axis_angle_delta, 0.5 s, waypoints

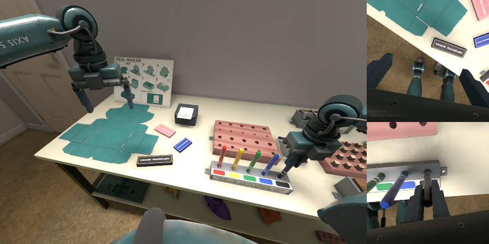R 298 -414 127, 1 -1 -100, -25 -97 1, 13. L 506 139 281, 0 0 -100, 0 -100 0, 110. Base. Camera 113 -16 513, 76 -14 -64, -19 -98 0

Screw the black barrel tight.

right position: 0.1 0.0 0.1; rotation: 0.01 -0.02 -1.00 64.1; gripper: 0.0
left position: 0.0 0.0 0.0
base: 0.0 0.0 0.0
